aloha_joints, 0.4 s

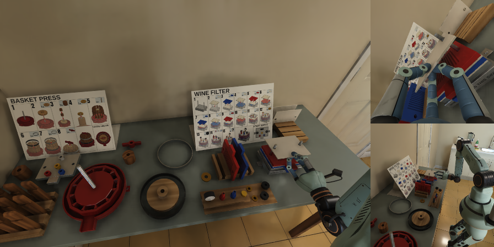R joints 60 56 125 121 96 -2, 402 -316 963, 100 -1 0, 0 -2 -100, 0, tips 0 -10 146, 6 4 145, -5 3 146. Torso joints 304. Base. Head -9 44. Camera 52 197 1561, 71 -11 -69, -15 -99 0
[1.039, 0.985, 2.179, 2.111, 1.682, -0.038, 0.00, 0.000, -0.010, 0.146, 0.006, 0.004, 0.145, -0.005, 0.003, 0.146, 0.304, 0.000, 0.000, 0.000, -0.155, 0.763]

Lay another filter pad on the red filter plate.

[1.041, 0.926, 2.200, 2.102, 1.516, -0.006, 0.10, -0.001, 0.014, 0.130, -0.005, -0.013, 0.134, 0.010, -0.016, 0.131, 0.304, 0.000, 0.000, 0.000, -0.155, 0.763]
